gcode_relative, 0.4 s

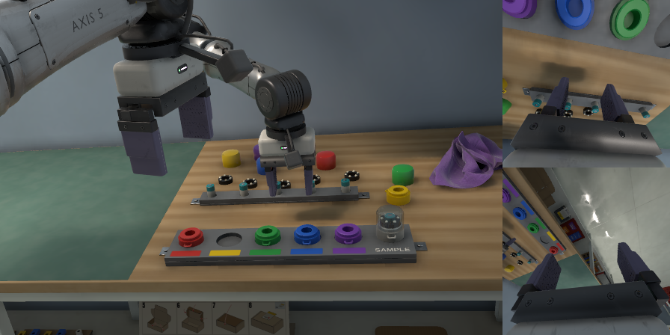R 446 49 292, 0 0 -100, 0 -100 0, 94. L 442 392 71, 0 0 -100, -96 -27 0, 54. Base. Camera 772 -411 500, -41 82 -41, 91 40 -11

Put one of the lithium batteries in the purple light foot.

T2 G91 G1 X6.2 Y70.0 Z-4.1
